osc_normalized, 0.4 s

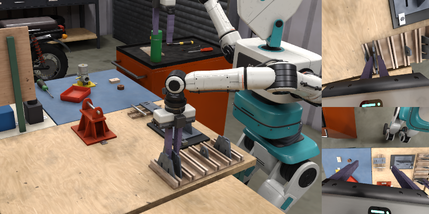R 377 -341 1178, 0 0 -100, 0 100 0, 128. L 567 161 919, 0 0 -100, -100 -4 0, 18. Camera 1067 1069 1583, -40 -81 -43, -90 43 4

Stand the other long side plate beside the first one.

[0.000, 0.000, 0.000, 0.000, 0.000, 0.000, -1.00, 0.000, 0.001, -0.012, 0.001, -0.012, 0.000, 1.00]
